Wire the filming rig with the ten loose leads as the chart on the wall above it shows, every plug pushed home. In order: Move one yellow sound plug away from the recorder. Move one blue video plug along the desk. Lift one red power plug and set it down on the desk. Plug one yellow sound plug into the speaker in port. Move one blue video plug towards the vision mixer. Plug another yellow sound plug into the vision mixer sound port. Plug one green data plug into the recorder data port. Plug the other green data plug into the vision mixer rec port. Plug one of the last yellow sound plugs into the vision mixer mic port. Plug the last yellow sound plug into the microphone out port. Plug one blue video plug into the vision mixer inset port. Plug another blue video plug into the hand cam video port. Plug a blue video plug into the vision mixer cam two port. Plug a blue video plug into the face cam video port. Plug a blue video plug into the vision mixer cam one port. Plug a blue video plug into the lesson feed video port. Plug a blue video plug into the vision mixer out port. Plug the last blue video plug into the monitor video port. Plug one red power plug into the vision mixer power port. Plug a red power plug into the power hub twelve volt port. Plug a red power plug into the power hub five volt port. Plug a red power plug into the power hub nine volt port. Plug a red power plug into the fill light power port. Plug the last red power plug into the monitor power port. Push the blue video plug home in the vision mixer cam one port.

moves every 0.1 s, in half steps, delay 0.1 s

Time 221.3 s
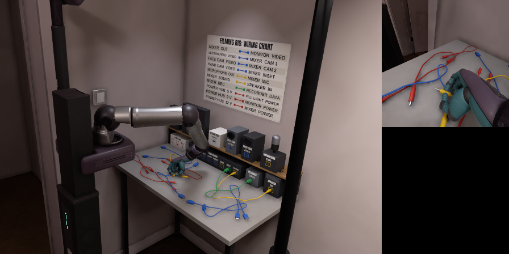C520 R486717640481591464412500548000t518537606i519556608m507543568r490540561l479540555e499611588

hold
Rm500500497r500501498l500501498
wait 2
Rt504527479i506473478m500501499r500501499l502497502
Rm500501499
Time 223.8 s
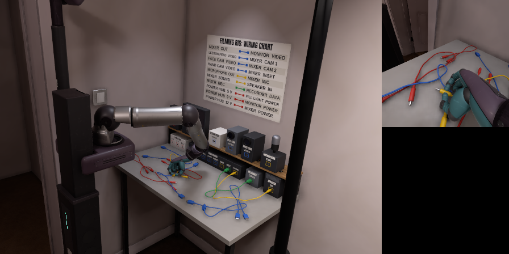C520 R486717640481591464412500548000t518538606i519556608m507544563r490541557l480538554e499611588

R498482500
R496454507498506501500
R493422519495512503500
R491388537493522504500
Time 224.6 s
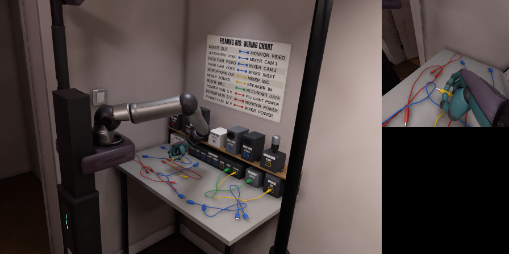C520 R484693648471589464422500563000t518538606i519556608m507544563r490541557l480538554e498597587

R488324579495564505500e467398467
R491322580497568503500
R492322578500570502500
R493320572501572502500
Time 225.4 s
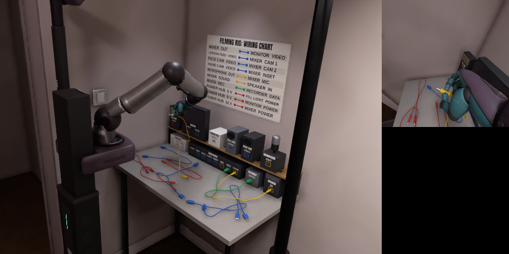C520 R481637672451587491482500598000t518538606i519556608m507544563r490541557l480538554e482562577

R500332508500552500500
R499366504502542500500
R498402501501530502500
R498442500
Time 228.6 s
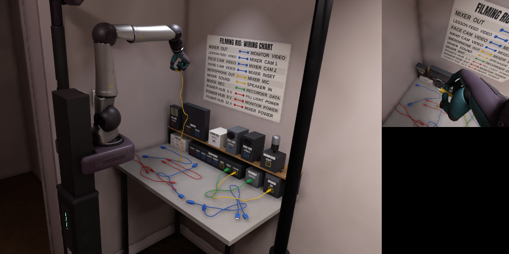C520 R482575666468593517576514564000t518538606i519556608m507544563r490541557l480538554e413528579

R530454441485560503500
R534466436487560503500
R541482430489558504500
R546492425491556504500e483500512
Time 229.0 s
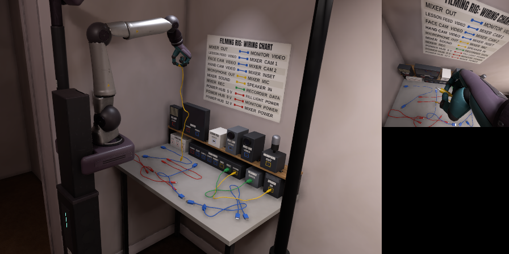C520 R488568656473594520593520531000t518538606i519556608m507544563r490541557l480538554e407528582

R552500420491556504500
R555504416493556504500
R555508414493558504500
R555508412492558506500
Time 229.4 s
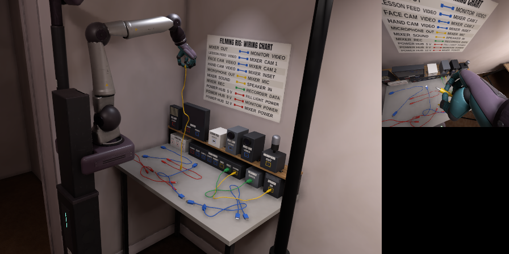C520 R495569646476594523597523505000t518538606i519556608m507544563r490541557l480538554e406528583

R557508413494560507500
R557506413494560507500
R557506415494558507500
R552506418494556507500
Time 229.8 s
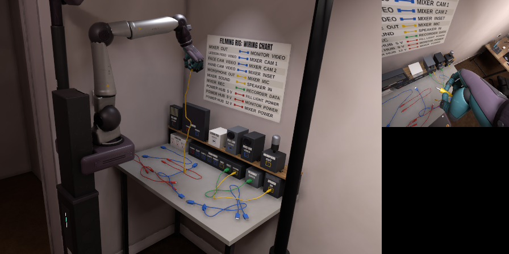C520 R504570633481594527593526473000t518538606i519556608m507544563r490541557l480538554e409528581

R548510425497550505500
R543516432497546505500
R537524439497540505500
R533530446499536506500
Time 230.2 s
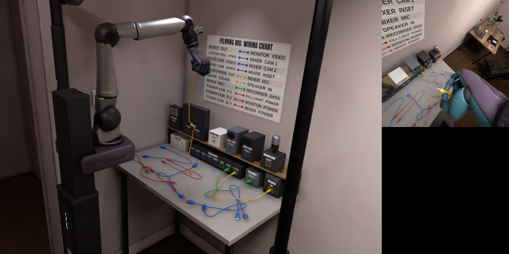C520 R512572621486594530581529449000t518538606i519556608m507544563r490541557l480538554e416528577

R527538455499530504500
R523544464499526504500e526504484
R517546473500520502500e520504484
R511548480500514502500
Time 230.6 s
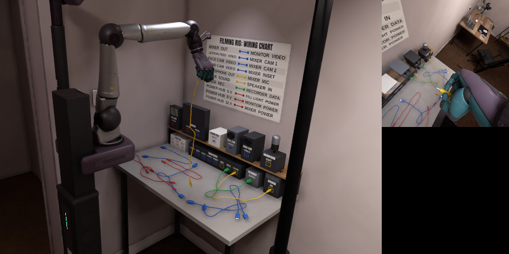C520 R516578615488594532571530436000t518538606i519556608m507544563r490541557l480538554e421528575

R502554492499508498500
R492562508497504493500
R478584532497504487500
R465604553497504479500
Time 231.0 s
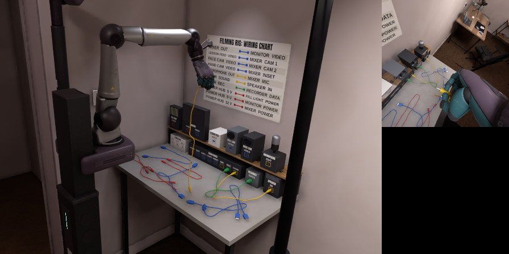C520 R517586614491595531568529433000t518538606i519556608m507544563r490541557l480538554e422528574

R452628575496506472500
R442646589494508466500
R436658598495508462500
R438664598495508462500
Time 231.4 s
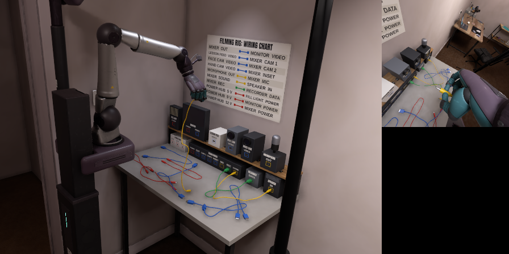C520 R511606625506596528569517429000t518538606i519556608m507544563r490541557l480538554e419528577

R453666588498508465500e653532515
R473670570499508471500e680550538
R506676545501506478500e684568556
R532680520502502484500e676584564
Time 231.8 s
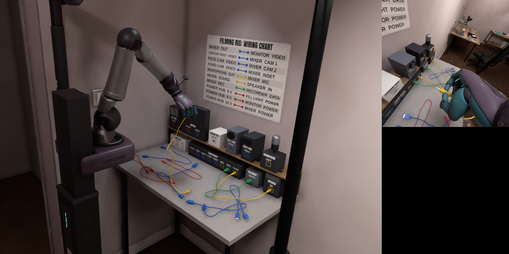C520 R505632638524594525567503426000t518538606i519556608m507544563r490541557l480538554e438531578

R551684500e662598561
R561682486e653610550
R558664481e655632506
R552638481e653652462
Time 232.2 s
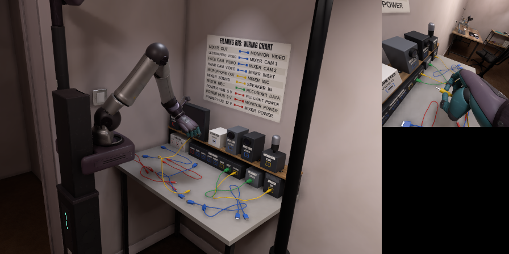C520 R513661639528593525567500426000t518538606i519556608m507544563r490541557l480538554e465545587

R545616482502500499500e636658435
R551610485e613660438
R561628496e592660468
R575644512e573656503
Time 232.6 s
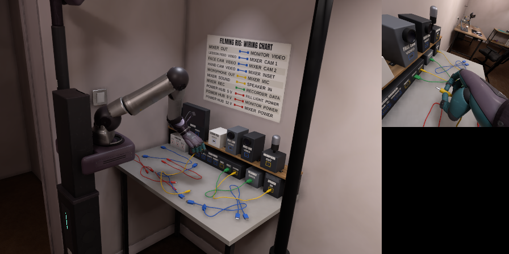C520 R520680637528592526568500426000t518538606i519556608m507544563r490541557l480538554e486568582

R587648533e555648536
R589636550500500498500
R581610556
R566580550
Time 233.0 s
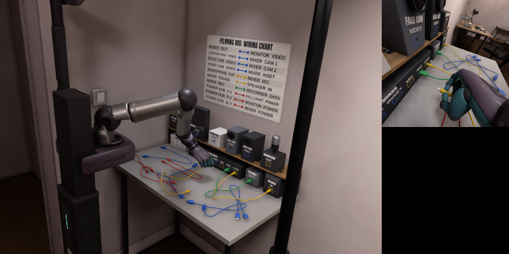C520 R533702643528592526568500426000t518538606i519556608m507544563r490541557l480538554e497592584

R544546533
hold
hold
hold
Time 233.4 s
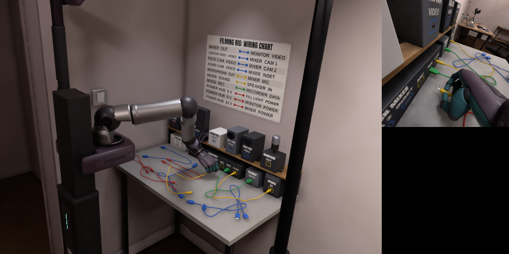C520 R540711648529592526568500426000t518538606i519556608m507544563r490541557l480538554e498602591

hold
R500498500
hold
R503500503
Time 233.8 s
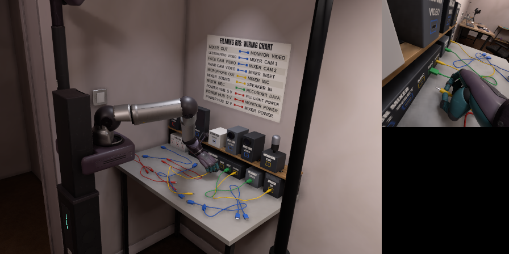C520 R540711648529592526568500426000t518538606i519556608m507544563r490541557l480538554e498602591

R506502508
R508504508
hold
hold
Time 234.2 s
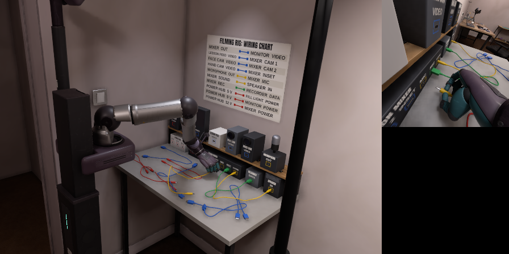C520 R541711649529592526568500426000t518538606i519556608m507544563r490541557l480538554e498603592

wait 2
R503498505
R510500511
R520500519
R527500525500498500500e501520515
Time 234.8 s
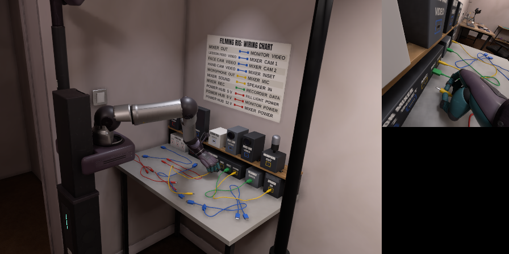C520 R542711650529592526568500426000t518538606i519556608m507544563r490541557l480538554e498603593

R530500528
R527498525502498499500
R520498519
R513496513503500497500
